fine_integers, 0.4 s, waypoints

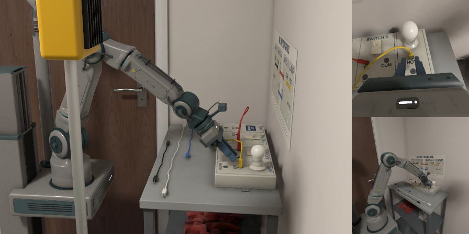R 647 -130 944, 68 -4 -73, -6 -100 0, 24. Base. Camera 595 -1491 1482, -9 95 -29, 100 10 0
64711,-12960,94377,29007,-913,11489,2380,0,0,0

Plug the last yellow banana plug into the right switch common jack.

61097,-5495,97938,28756,-6859,6898,2380,2,0,-5
